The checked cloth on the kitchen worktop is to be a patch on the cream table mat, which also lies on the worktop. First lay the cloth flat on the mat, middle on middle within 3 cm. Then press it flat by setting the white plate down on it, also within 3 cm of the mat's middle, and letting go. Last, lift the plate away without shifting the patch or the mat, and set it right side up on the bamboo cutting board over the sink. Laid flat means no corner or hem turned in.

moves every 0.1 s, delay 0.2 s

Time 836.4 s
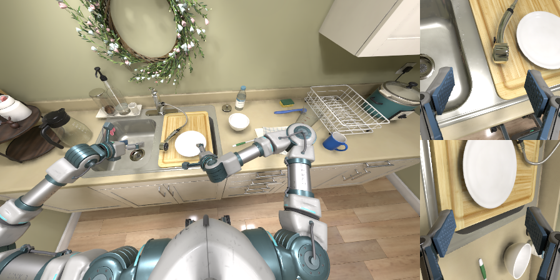C554 R485648340468566568492426567080e577601326 L408636347526567570596487477080e352613242 E495554

R502489497
hold
hold
hold
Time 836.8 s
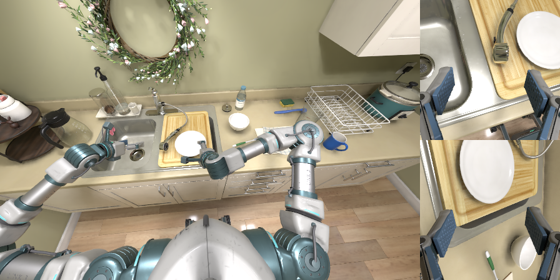C554 R486641338469568566500430572080e578596325 L408635347526567570596487477080e352613242 E495554

hold
hold
hold
hold
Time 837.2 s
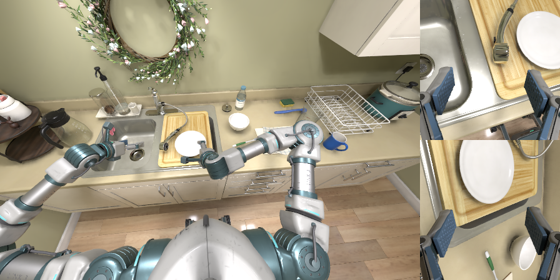C554 R485641338469568566500430572080e578596324 L408635347526567570596487477080e352613242 E495554

hold
hold
hold
hold
